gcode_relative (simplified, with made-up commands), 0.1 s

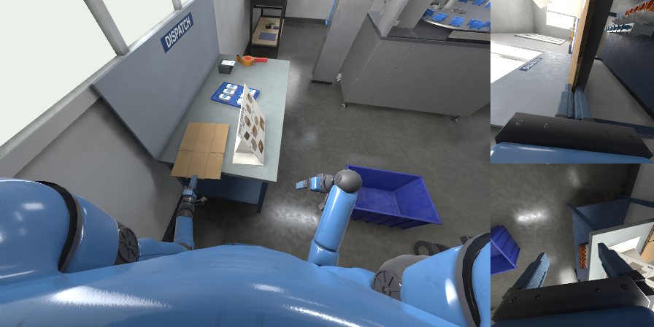R 425 -245 172, 29 20 -94, 0 98 21, 94. L 502 346 4, 100 3 2, 2 0 -100, 6. Base. Camera 98 7 849, 53 6 -84, 11 -99 0

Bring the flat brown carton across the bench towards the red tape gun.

T2 G91 G1 X0.0 Y0.0 Z0.0 A0.0 B0.0 C0.0 S20.3
